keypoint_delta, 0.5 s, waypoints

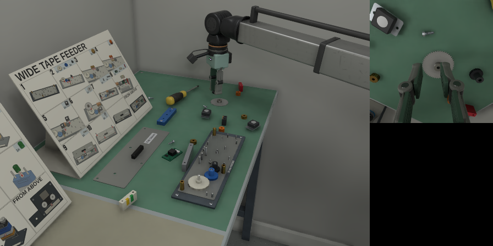R 109 495 1105, 0 100 -1, -36 1 93, 26. Base. Camera 561, 0 50 87, 100 0 0

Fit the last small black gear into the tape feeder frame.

R511507604500499496500499505
